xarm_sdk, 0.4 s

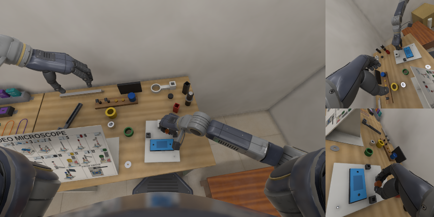R 352 -22 102, -1 1 -100, 57 82 1, 13, tips 15 33 124, 23 60 125, 7 61 125, -10 43 56, -22 41 51. L 400 292 391, 0 0 -100, -36 93 0, 69, tips 15 -5 125, 21 -89 126, 4 -89 125, -12 -90 122, -27 -89 109. Base. Head 0 60. Camera 99 1 773, 49 0 -87, 0 -100 0
right.set_servo_cartesian([352.2, -21.6, 101.6, 179.6, -0.8, 145.4])
right.set_gripper_position(113)
right.move_thumb(15.3, 32.7, 123.8)
right.move_index(23.1, 59.9, 125.1)
right.move_middle(6.8, 60.9, 124.9)
right.move_ring(-10.1, 43.4, 55.8)
right.move_little(-21.8, 41.5, 51.1)
left.set_servo_cartesian([400.3, 291.6, 391.3, -179.9, 0.1, -158.9])
left.set_gripper_position(615)
left.move_thumb(15.1, -4.6, 124.7)
left.move_index(20.9, -89.0, 125.6)
left.move_middle(4.1, -89.1, 125.3)
left.move_ring(-12.4, -90.0, 121.6)
left.move_little(-27.5, -89.2, 108.8)
base.move(0.0, 0.0, 0.0)
head.move(0.0, 60.3)

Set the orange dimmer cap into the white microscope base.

right.set_servo_cartesian([261.4, -53.9, 83.3, 180.1, -1.8, 159.2])
right.set_gripper_position(0)
right.move_thumb(17.5, 61.5, 110.9)
right.move_index(20.7, 44.8, 119.1)
right.move_middle(5.7, 46.8, 117.8)
right.move_ring(-10.3, 43.7, 55.6)
right.move_little(-21.1, 40.6, 51.9)
left.set_servo_cartesian([400.4, 291.7, 391.4, -180.0, 0.1, -158.9])
left.set_gripper_position(618)
left.move_thumb(15.3, -4.3, 124.7)
left.move_index(20.9, -88.4, 125.6)
left.move_ring(-12.4, -89.8, 121.6)
left.move_little(-27.5, -89.0, 108.8)
head.move(0.1, 60.2)
